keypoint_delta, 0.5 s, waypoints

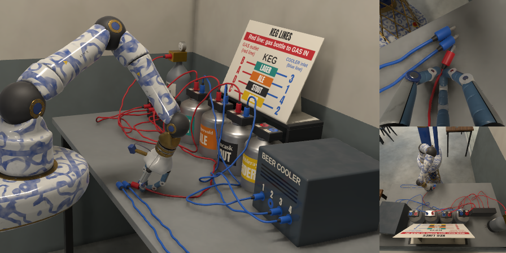R -96 702 1401, -35 91 21, 51 0 86, 3, tips 0 -13 147, 4 5 147, -6 5 145. Base. Camera 1478, 2 33 94, 100 -6 0

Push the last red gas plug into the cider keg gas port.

R503462499503500506498500498t500509497i492492494m505495497 B500500500
